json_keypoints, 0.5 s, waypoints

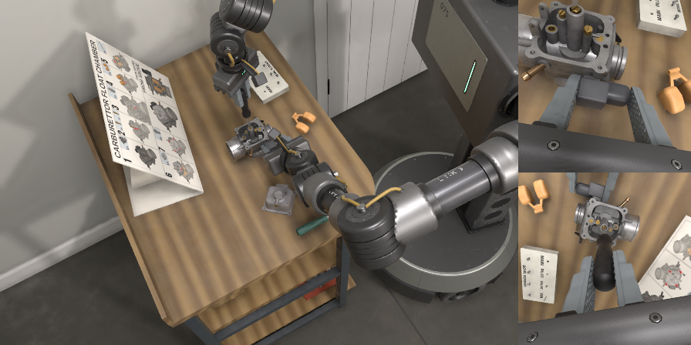R 576 -127 1007, 0 0 -100, 76 65 0, 19. L 525 -86 834, 17 -80 -57, -98 -21 0, 50. Base. Camera 623 654 1989, -3 -50 -86, -96 26 -12
{"right": {"points": [575.8, -127.3, 1127.4, 561.1, -139.9, 1007.4, 590.9, -114.2, 1007.5]}, "left": {"points": [504.2, 10.4, 902.2, 490.8, -93.3, 833.7, 559.5, -78.2, 833.5]}, "base": [0.0, 0.0, 0.000]}

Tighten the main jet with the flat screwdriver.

{"right": {"points": [576.1, -127.3, 1123.6, 568.7, -133.6, 1003.6, 583.9, -120.5, 1003.6]}, "left": {"points": [504.4, 10.1, 901.4, 496.0, -92.3, 832.5, 554.9, -79.3, 832.4]}}
